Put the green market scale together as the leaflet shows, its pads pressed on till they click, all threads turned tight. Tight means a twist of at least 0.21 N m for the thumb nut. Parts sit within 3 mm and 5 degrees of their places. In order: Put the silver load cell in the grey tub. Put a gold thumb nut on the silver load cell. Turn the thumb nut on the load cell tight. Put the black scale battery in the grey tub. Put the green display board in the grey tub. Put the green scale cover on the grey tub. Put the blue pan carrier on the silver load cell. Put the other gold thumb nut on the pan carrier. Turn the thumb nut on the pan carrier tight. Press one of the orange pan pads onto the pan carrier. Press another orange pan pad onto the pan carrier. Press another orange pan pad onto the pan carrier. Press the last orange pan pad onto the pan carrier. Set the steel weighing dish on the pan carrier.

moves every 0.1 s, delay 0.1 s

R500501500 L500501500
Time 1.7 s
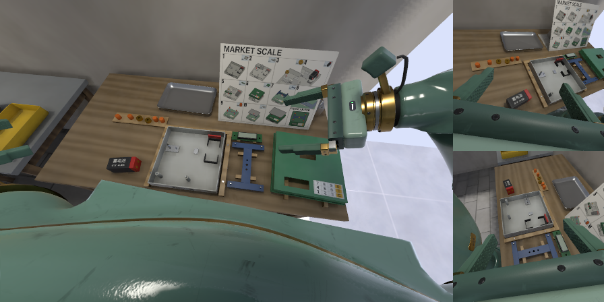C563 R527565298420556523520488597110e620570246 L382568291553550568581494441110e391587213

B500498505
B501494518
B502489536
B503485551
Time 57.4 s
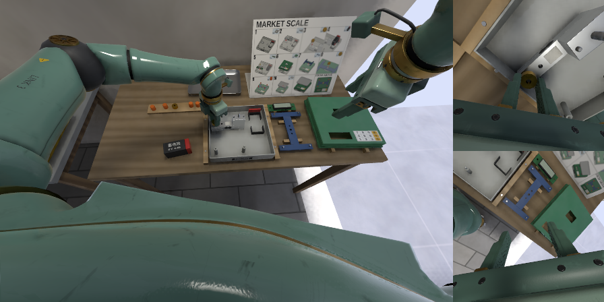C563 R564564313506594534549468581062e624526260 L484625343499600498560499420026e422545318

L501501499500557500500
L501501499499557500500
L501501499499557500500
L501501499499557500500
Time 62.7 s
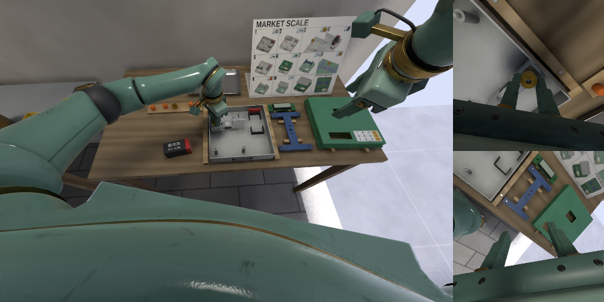C563 R564564313505594534549468581062e624526260 L485626344499600500440500580027e420565311

L500501499499551500500
L500501499500556500500
L500501499500556500500
L500501500499556500500
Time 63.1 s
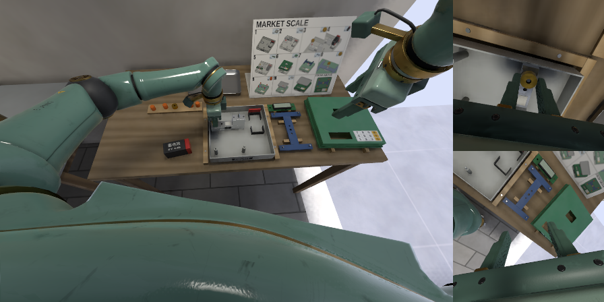C563 R564564313506594534549468581062e624526260 L485626343500600499500501600027e420561313

L500501500499557501500
L499501500500557500500
L499501500500557500500
L500501501500557500490
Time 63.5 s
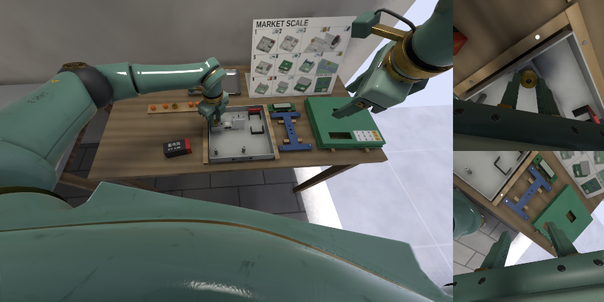C563 R564564313505594534549468581062e623526260 L485626343500600498574501568026e420555315

L500501501500556500500
L500501501500556500500
L500501501500557500500
L501501501500557500500
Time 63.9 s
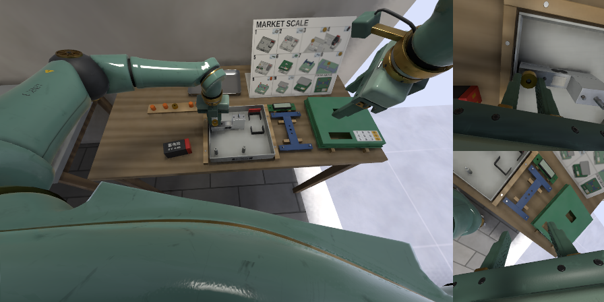C563 R564564313506594534549468581062e624526260 L485626343500600498600500491025e421550317

L501501501500557500500
L501501501500557500500
L501501501500557500500
L502501500499557500500
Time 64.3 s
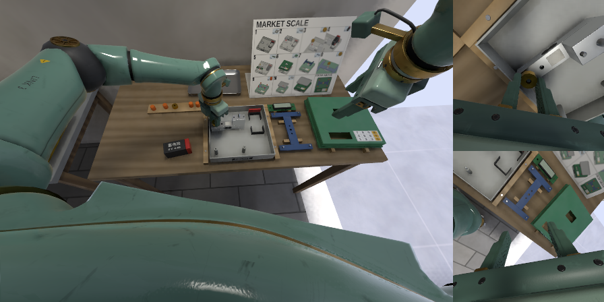C563 R564564313506594534549468581062e624526260 L484626343499600498568499427025e422545318

L502501500499557500500
L502501500500557500500
L502500500500557499500
L502500499499557500500
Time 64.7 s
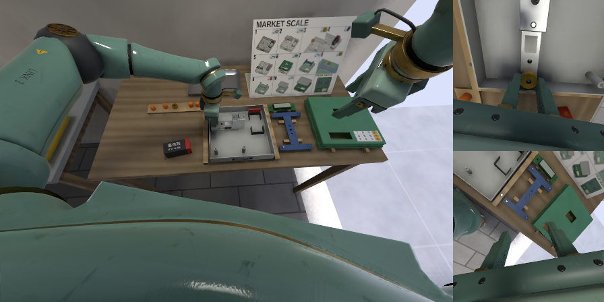C563 R564564313506594534549468581062e624526260 L484626343498600499481499402025e424541319

L502500499499557500500
L502500499499557500500
L501500499499557500500
L501500498499557500500
